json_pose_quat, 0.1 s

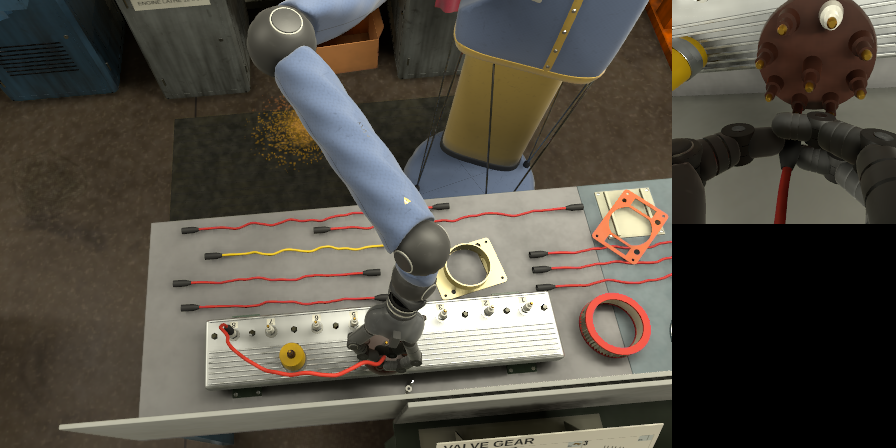R 986 -110 216, 40 -8 -91, -20 97 -17, 0, tips 0 -11 159, 15 0 157, -15 20 161. Base. Camera 1197 -87 1350, -38 -17 -91, -35 94 -3
{"arm": {"position": [0.986, -0.110, 0.216], "rotation": [0.200, -0.115, 0.971, -0.062], "gripper": 0.000, "thumb": [0.000, -0.011, 0.159], "index": [0.015, 0.000, 0.157], "middle": [-0.015, 0.020, 0.161]}, "base": [0.000, 0.000, 0.000]}

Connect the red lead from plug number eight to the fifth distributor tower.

{"arm": {"thumb": [0.000, -0.002, 0.153], "index": [0.015, -0.004, 0.155], "middle": [-0.015, 0.005, 0.154]}}
